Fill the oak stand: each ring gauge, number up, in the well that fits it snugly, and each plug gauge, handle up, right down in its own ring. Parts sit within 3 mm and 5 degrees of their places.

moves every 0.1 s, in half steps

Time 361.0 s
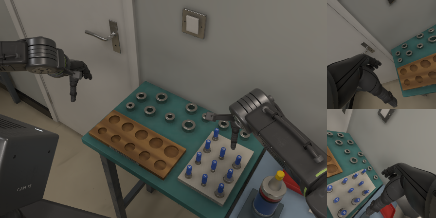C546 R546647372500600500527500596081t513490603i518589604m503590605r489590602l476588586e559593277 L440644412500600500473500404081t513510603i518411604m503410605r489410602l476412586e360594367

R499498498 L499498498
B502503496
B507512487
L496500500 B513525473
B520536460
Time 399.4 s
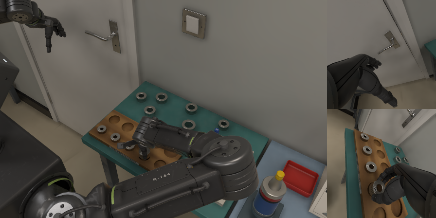C546 R483700395502599489485511598032t513515605i520559605m505559606r491535547l482535543e530619326 L407644470500600499474499403081t513510603i518411604m503410605r489410602l476412586e328611428

R499512499t500517496r500501500
R499506501
R497504503
R499502501507500501500
R500502497514500503500
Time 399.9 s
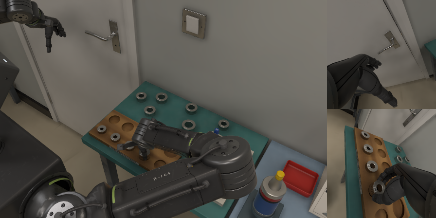C546 R483702395503599490486511598032t512515605i520559605m505559606r491536547l482535543e530620327 L407644470500600499474499403081t513510603i518411604m503410605r489410602l476412586e328611428

R501504493517500503500i499494499m500492498
R500508492516500501500
R500508492
R500508494506500500500
hold
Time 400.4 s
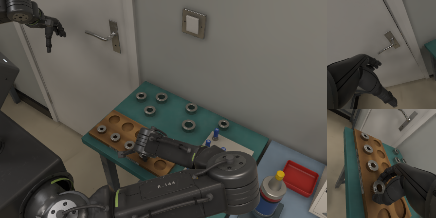C546 R483703395502600499485501599032t512515604i520559605m505559606r491536547l482535543e532626322 L407644470500600499474499403081t513510603i518411604m503410605r489410602l476412586e328611428

hold
hold
hold
R500502497500502500500t501509499i500496499m500496499
R500502497500504500500t500501500i500500501m500499500
R500502497500506500500t500499500i500501500m500501500
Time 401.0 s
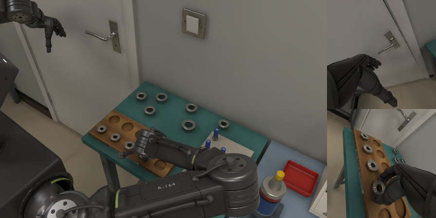C546 R483703395502600500487500599033t512514605i520559606m505560606r491536547l482535543e532627322 L407644470500600499474499403081t513510603i518411604m503410605r489410602l476412586e328611428

R501498499499506501500t500499500i500502500m500502500
R507478501t500498500i500503500m500503500
R518456507t500498500i500504500m500503500
R548440520500502500500t500492500i500510500m500510500r500500501l500499502
R576440534500504500500t500493500r500498505l501498503e497456475
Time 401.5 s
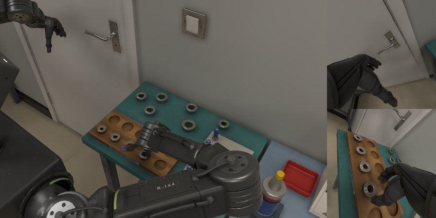C546 R488697397501600500489501599046t512508605i520567606m505567606r491536548l482534544e532623320 L407644470500600499474499403081t513510603i518411604m503410605r489410602l476412586e328611428

R602450545t501497500r500499504l500498505e496466482
R615462552500504500500l500499502e500486486
R622472557r500500502l500500501e501502496
R624478557501504499500l501500501
R623482555r500500502
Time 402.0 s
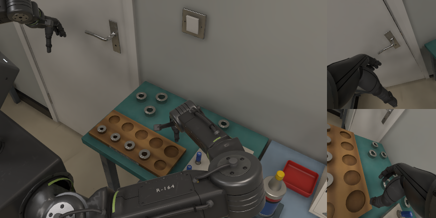C546 R512690409500600499492501600052t513507605i520571606m505571606r491534553l482533548e532619317 L407644470500600499474499403081t513510603i518411604m503410605r489410602l476412586e328611428

R623484555501504499500r500500502l500500501
R623486555l500500501
R623488555l500500501
R623494555503504500500r500500501l500500501
R622506554l500500501e487544569
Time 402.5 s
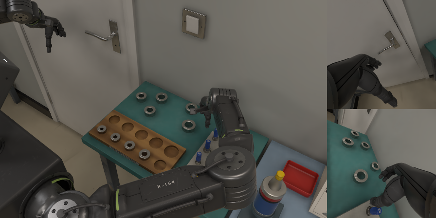C546 R538687421500600499494500600052t513507605i520571606m505571606r491534555l482533549e532625325 L407644470500600499474499403081t513510603i518411604m503410605r489410602l476412586e328611428

R613530551
R599554545501504499500r500499501
R569572530
R541574516
R516554504
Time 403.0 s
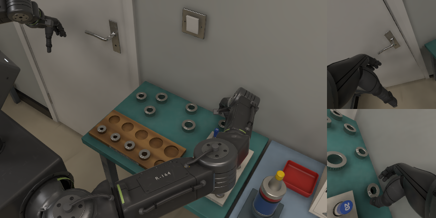C546 R555699429499600500496500600052t513507605i520571606m505571606r491533556l482533550e527638339 L407644470500600499474499403081t513510603i518411604m503410605r489410602l476412586e328611428

hold
R500510497
hold
hold
hold
R499518499t500504500i500496500m500495500
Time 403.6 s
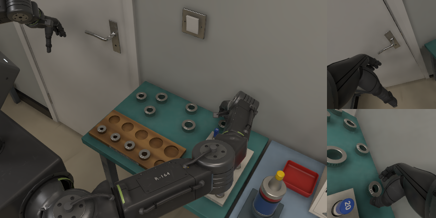C546 R555701429500600500496500600052t513507605i520571606m505571606r491533556l482533550e526641340 L407644470500600499474499403081t513510603i518411604m503410605r489410602l476412586e328611428

R496534499
Rt500504500i500496500m500495500
R499512499t500504500i500495500m500494500
Rt500504500i500495500m500494500
Rt500504500i500494500m500494500
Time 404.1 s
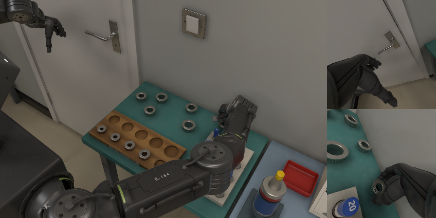C546 R555705429500600500496500600038t513513605i520564606m505563606r491533556l482533550e525643342 L407644470500600499474499403081t513510603i518411604m503410605r489410602l476412586e328611428

Rt500504500i500494500m500494500
Rt500500499i500498499m500498499
Rt500507499i499497499m500497498r500500499
Rt500513498i499495499m500495498r500500498l501500498
R497498497t501517497i499493499m500493498r500500497
R497494497
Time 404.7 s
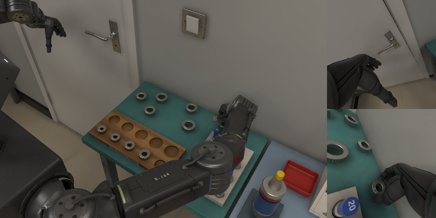C546 R555705429500600500496500600034t513514604i520561605m505560605r492533553l482533548e525643341 L407644470500600499474499403081t513510603i518411604m503410605r489410602l476412586e328611428

R497478497500502500500t501516497i499491498m500492497r500500498l501500498
R494456494m500491497r500500498
R484426487497504500500r500500498l500500498e514442477
R470404476496506501500
R446406458494506500500m500492498r500500498l500500498
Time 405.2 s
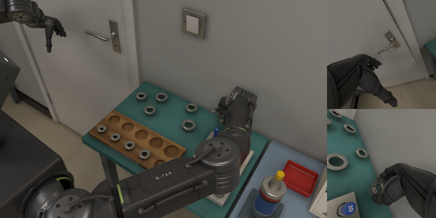C546 R552693427500600499499501600033t513514604i520561605m505560605r492533551l482533546e528635338 L407644470500600499474499403081t513510603i518411604m503410605r489410602l476412586e328611428

R425426442494506500500
R407458429496506501500
R398484424496508501500r500501498l500501499e513446425
R394504422494508503500e506452435
R393516421494506503500e506474441
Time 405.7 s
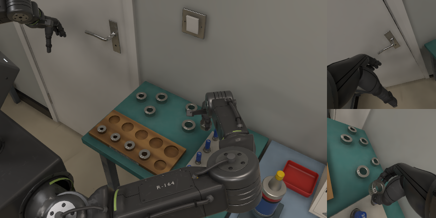C546 R533687413501600496504504600033t513514604i520561605m505560606r492534548l482534544e532621321 L407644470500600499474499403081t513510603i518411604m503410605r489410602l476412586e328611428

R393520421494506503500e506492446
R394522422494506503500
R395522421494506503500
R394524422494506503500
R394528422496508501500
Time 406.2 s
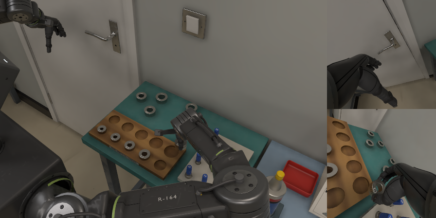C546 R511692396499600492509508599033t513514604i520561605m505560606r492534548l482534544e533620310 L407644470500600499474499403081t513510603i518411604m503410605r489410602l476412586e328611428

R398530426494506500500
R414532436496506501500e503518494
R435530452496504501500
R460522469
hold
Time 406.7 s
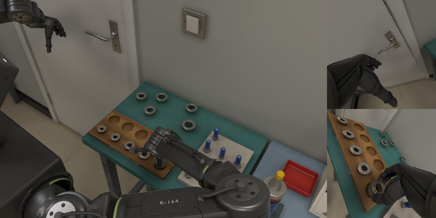C546 R497698386499599490512510599033t513514604i520561605m505560606r492534548l482534544e533624308 L407644470500600499474499403081t513510603i518411604m503410605r489410602l476412586e328611428

hold
hold
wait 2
R500506500
R500514500500498500500
R500516500
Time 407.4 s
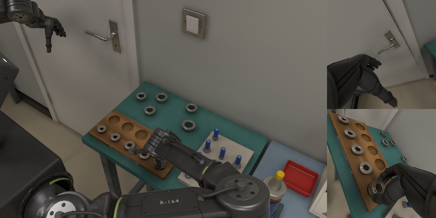C546 R496700386499599489512511599033t513514604i520561605m505560606r492534548l482534544e534625309 L407644470500600499474499403081t513510603i518411604m503410605r489410602l476412586e328611428

R500512500
R500506503
R500504503503500500500
R499502501508500500500
R499502496516500499500
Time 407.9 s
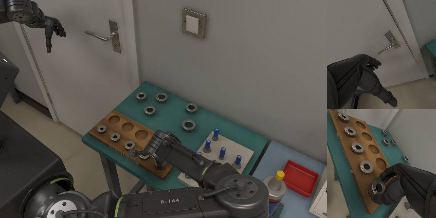C546 R497702386499600491511509599033t513514604i520560605m505559605r492534548l482534544e534627309 L407644470500600499474499403081t513510603i518411604m503410605r489410602l476412586e328611428

R499504493517500497500
R499508493516500499500
R499508493
R500506494
R499502496
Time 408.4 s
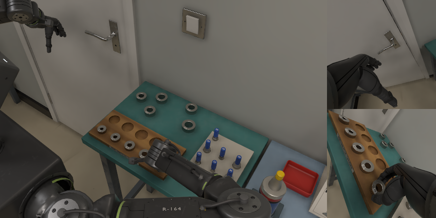C546 R497703386500600500511500599033t513514604i520560605m505559605r492534548l482534544e534631305 L407644470500600499474499403081t513510603i518411604m503410605r489410602l476412586e328611428

hold
hold
R500502497500498500500t501513498i499494499m500495498r500501499l500501499
R500502497500496500500t500504500i500498500m500498500r500501500l500501500
R500502497500494500500t500499500i500501500m500501500r500499500l500500501
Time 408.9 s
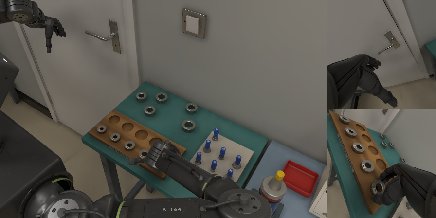C546 R497703386500600500510500599034t513513604i520560605m505560605r492535548l482535543e534631304 L407644470500600499474499403081t513510603i518411604m503410605r489410602l476412586e328611428

R499498499500494500500t500499500i500501500m500501500r500499500l500499501
R497482503t500498500i500502500m500502500l500499500
R496464513t500498500i500502500m500503500e497474514
R490460541t500495500i500507500m500507500r500500501l500500501e497466545
R483468574t500492500i500510500m500511500r500500503l501499502
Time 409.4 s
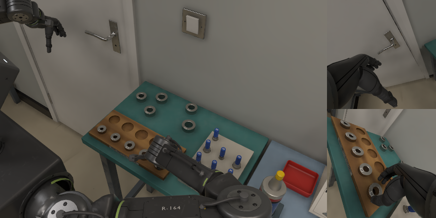C546 R496699388500600500508500600042t513510605i520564605m505564605r492534548l481534544e534627306 L407644470500600499474499403081t513510603i518411604m503410605r489410602l476412586e328611428

R476486603t500495500i500508500r500499503l501499504
R470496620t500499500r500500505
R467504626
R466504627l500500501e463502627
R468506626501502499500r500500502l500500501e453504626
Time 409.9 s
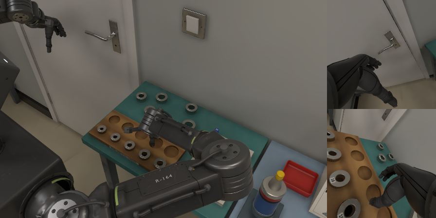C546 R490698412500600499508501600054t513506605i520572605m505573605r492533554l482533548e530625331 L407644470500600499474499403081t513510603i518411604m503410605r489410602l476412586e328611428

R469504627l500500501e446506619
R469506627l500500502e442512609
R469506627e435520605
R469506627e428522600
R470506626
